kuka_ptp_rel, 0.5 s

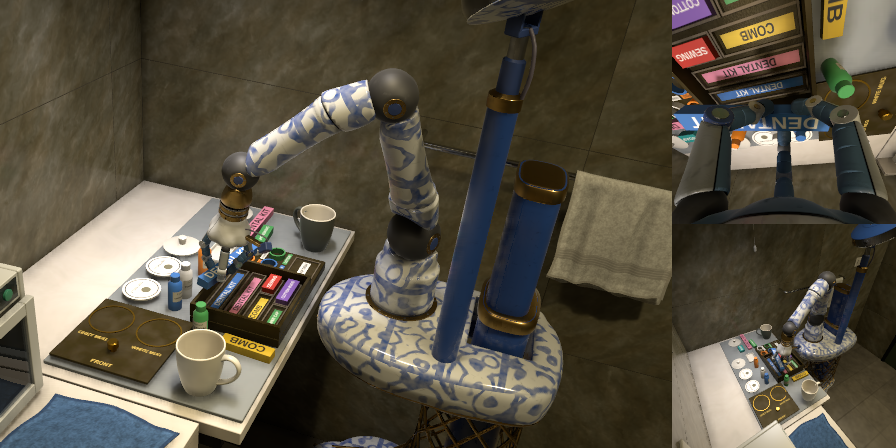R joints -64 16 -45 121 8 41 -31, 431 134 955, 15 -6 -99, 68 73 6, 30, tips 0 -22 145, 18 8 144, -24 14 146. Torso joints 517. Base. Camera -69 1313 1798, 19 -85 -48, -95 -28 11

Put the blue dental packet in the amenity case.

PTP_REL {A1 10.60, A2 3.05, A3 7.72, A4 5.90, A5 5.65, A6 -12.41, A7 -19.56}
GRIP(15.5)
SET_index({index_x -0.5, index_y -0.7, index_z 0.6})
SET_middle({middle_x -0.6, middle_y -0.9, middle_z 0.8})
